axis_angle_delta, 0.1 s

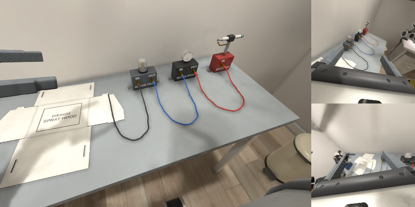R 305 -263 475, 70 69 -21, 62 -72 -32, 110. L 397 128 284, 37 -86 -34, -91 -41 4, 110. Base. Head -16 49. Camera 115 -21 445, 64 -18 -75, -27 -96 0

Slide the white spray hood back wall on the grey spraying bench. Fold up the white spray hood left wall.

right position: 0.0 -0.1 0.0; rotation: 0.28 -0.44 -0.85 0.1
left position: 0.0 0.0 0.0
base: 0.0 0.0 5.7
